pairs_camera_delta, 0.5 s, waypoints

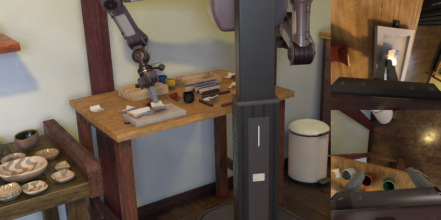R 571 -251 2283, 5 83 55, 69 37 -62, 110. L -45 -41 2025, 30 94 -15, 39 -26 -88, 5. Base. Camera 653, -6 -95 -32

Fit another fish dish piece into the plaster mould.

R: position x=+1 y=+0 z=+0 | L: position x=-5 y=+15 z=+1 rotation rx=+0.2 ry=+0.3 rz=+0.3 grip=-5 | base forward=-1 left=+0 turn_left=+0.0
